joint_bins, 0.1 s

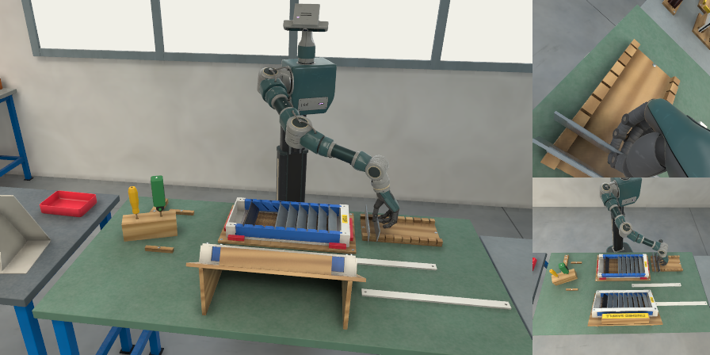R joints 70 -1 -88 45 -100 62 159, 607 115 43, -12 -32 -94, 37 87 -34, 0, tips 15 32 125, 22 44 118, 5 44 115, -13 68 122, -28 70 109. Torso joints 800. Base. Camera 1923 -676 926, -87 23 -43, 26 97 0

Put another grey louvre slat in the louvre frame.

130 129 128 131 128 130 130 0 128 128 128 128 128 128 128 128 128 128 128 128 128 128 128 128 128 128 128
